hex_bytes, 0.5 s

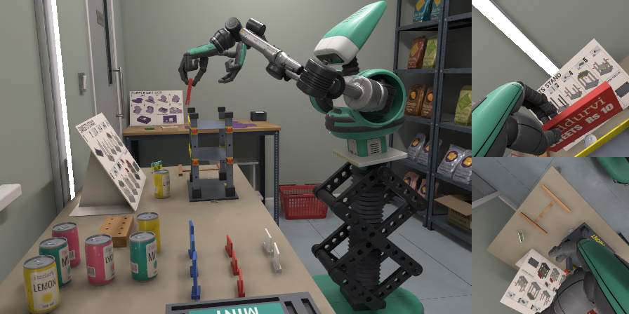R -74 -18 1710, -94 27 -21, 28 96 1, 96, tips 15 -9 124, 24 103 125, 6 102 125, -10 40 66, -21 39 60. L -150 30 1395, -25 97 -8, 97 25 5, 6, tips 15 -36 124, 23 -58 125, 6 -57 125, -10 -43 56, -22 -42 51. Base. Camera 1229, 0 20 98, 100 2 0

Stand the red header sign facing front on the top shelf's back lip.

8008008008008008000008008008008008008008008008008008008008008008007DC8C397D7B47E47A4FFF800800800800800800800800800800800800800800800800800800
